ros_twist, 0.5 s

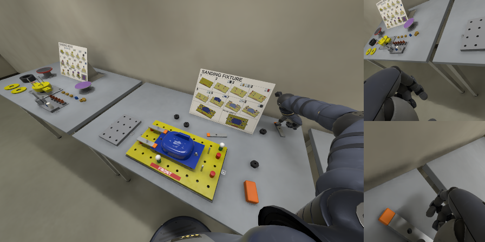R 463 -731 36, 0 1 -100, -34 -94 -1, 23, tips 16 20 106, 17 73 108, 6 43 74, -10 40 66, -21 40 59. L 361 469 302, 0 0 -100, -100 -9 0, 20, tips 15 -23 124, 15 -71 125, 6 -43 74, -10 -40 66, -21 -39 60. Base. Head -14 46. Camera 129 -19 600, 67 -16 -72, -24 -97 0

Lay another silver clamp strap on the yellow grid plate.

right_twist: {linear: {x: 0.013, y: 0.003, z: -0.001}, angular: {x: -0.01, y: 0.00, z: -0.09}}
right_gripper: {position: 0.023}
right_thumb: {thumb_x: 0.000, thumb_y: 0.000, thumb_z: 0.000}
right_index: {index_x: 0.000, index_y: 0.000, index_z: 0.000}
right_middle: {middle_x: 0.000, middle_y: 0.000, middle_z: 0.000}
right_ring: {ring_x: 0.000, ring_y: 0.000, ring_z: 0.000}
right_little: {little_x: 0.000, little_y: 0.000, little_z: 0.000}
left_twist: {linear: {x: 0.000, y: 0.000, z: 0.000}, angular: {x: 0.00, y: 0.00, z: 0.00}}
left_gripper: {position: 0.020}
left_thumb: {thumb_x: 0.000, thumb_y: 0.000, thumb_z: 0.000}
left_index: {index_x: 0.000, index_y: 0.000, index_z: 0.000}
left_middle: {middle_x: 0.000, middle_y: 0.000, middle_z: 0.000}
left_ring: {ring_x: 0.000, ring_y: 0.000, ring_z: 0.000}
left_little: {little_x: 0.000, little_y: 0.000, little_z: 0.000}
cmd_vel: {linear: {x: 0.000, y: 0.000}, angular: {z: 0.000}}
head: {pan: 0.00, tilt: 0.00}
